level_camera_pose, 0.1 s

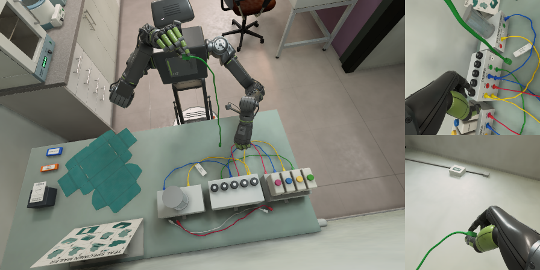R -79 416 463, 60 26 -76, 16 -97 -21, 2, tips 16 35 124, 16 57 125, 7 45 63, -10 43 56, -22 42 51. L 141 891 350, 31 93 -18, 53 -1 85, 13, tips 15 -27 124, 15 -67 125, 6 -43 74, -10 -40 66, -22 -39 60. Base. Camera 1175, -7 91 42, 100 7 0
R480604366560526424516403479002t500500500i500500500m500500500r500500500l500500500 L535723337531593482553499585013t500500500i500500500m500500500r500500500l500500500 B500500500

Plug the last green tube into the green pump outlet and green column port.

R480604366560526424516403479000t502511497i502489496m500500501 Ll501500500
